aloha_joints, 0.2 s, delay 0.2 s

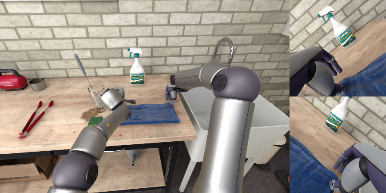R joints 29 18 96 -14 17 -2, 497 -572 46, 9 4 -100, 93 -36 7, 28, tips 16 29 137, 24 74 138, 6 74 138, -14 75 133. L joints -46 78 44 -58 25 52, 648 -335 48, 29 -18 -94, -79 50 -35, 28, tips 16 -29 137, 24 -73 138, 5 -74 138, -14 -75 134. Camera 41 -52 560, 65 -48 -58, -59 -80 0
[-0.808, 1.357, 0.759, -1.009, 0.430, 0.902, 0.27, 0.016, -0.029, 0.137, 0.024, -0.073, 0.138, 0.005, -0.074, 0.138, -0.014, -0.075, 0.134, 0.508, 0.307, 1.671, -0.251, 0.304, -0.040, 0.27, 0.016, 0.029, 0.137, 0.024, 0.074, 0.138, 0.006, 0.074, 0.138, -0.014, 0.075, 0.133]

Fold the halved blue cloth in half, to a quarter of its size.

[-0.840, 1.250, 0.791, -0.698, 0.464, 0.453, 0.27, 0.017, -0.029, 0.137, 0.025, -0.073, 0.138, 0.005, -0.075, 0.137, -0.014, -0.074, 0.134, 0.540, 0.292, 1.547, 0.154, 0.414, -0.624, 0.27, 0.016, 0.029, 0.137, 0.024, 0.074, 0.138, 0.005, 0.074, 0.138, -0.014, 0.074, 0.133]
